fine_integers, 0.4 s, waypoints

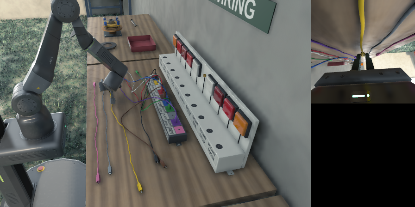R 415 207 809, -9 80 -59, -99 -12 0, 13. Base. Camera 407 -982 1520, 19 79 -58, 97 -23 0
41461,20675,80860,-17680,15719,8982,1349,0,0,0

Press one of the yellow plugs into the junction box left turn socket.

46792,20304,88232,-19020,18753,5808,49,-15,19,1
